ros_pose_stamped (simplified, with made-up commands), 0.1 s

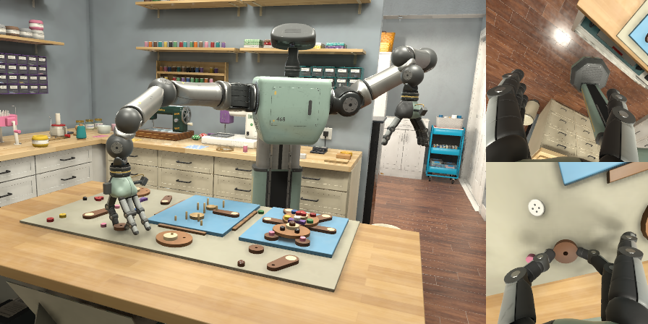R 539 -623 893, 1 1 -100, 67 74 1, 33, tips 0 -28 145, 23 88 141, 0 22 146, -23 88 141. L 373 349 1134, 0 0 -100, 0 -100 0, 126, tips 0 76 145, 23 -74 147, 0 -74 147, -23 -74 147. Base. Camera 1744 -443 1324, -97 15 -19, 14 99 4
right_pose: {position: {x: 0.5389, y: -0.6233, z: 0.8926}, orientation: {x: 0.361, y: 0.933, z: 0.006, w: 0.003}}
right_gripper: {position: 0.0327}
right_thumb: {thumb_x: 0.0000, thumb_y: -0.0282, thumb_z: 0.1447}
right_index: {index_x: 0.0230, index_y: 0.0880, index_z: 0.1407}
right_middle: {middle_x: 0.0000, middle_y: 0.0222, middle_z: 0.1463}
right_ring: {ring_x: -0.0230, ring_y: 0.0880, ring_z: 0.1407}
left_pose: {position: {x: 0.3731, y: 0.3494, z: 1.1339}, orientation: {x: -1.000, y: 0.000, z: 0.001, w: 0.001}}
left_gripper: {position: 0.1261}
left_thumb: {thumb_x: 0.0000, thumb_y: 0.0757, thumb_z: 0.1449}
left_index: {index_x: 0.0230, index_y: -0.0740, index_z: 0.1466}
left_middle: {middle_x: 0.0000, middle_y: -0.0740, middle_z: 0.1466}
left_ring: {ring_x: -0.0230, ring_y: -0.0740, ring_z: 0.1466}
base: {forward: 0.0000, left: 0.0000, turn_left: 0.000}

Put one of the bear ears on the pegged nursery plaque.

right_pose: {position: {x: 0.5361, y: -0.6135, z: 0.9153}, orientation: {x: 0.369, y: 0.930, z: 0.006, w: 0.003}}
right_gripper: {position: 0.0182}
right_thumb: {thumb_x: 0.0000, thumb_y: -0.0110, thumb_z: 0.1398}
right_index: {index_x: 0.0230, index_y: 0.0890, index_z: 0.1397}
right_middle: {middle_x: 0.0000, middle_y: -0.0018, middle_z: 0.1373}
right_ring: {ring_x: -0.0230, ring_y: 0.0890, ring_z: 0.1397}
left_pose: {position: {x: 0.3726, y: 0.3495, z: 1.1340}, orientation: {x: -1.000, y: 0.000, z: 0.001, w: 0.001}}
base: {forward: 0.0000, left: 0.0001, turn_left: 0.000}
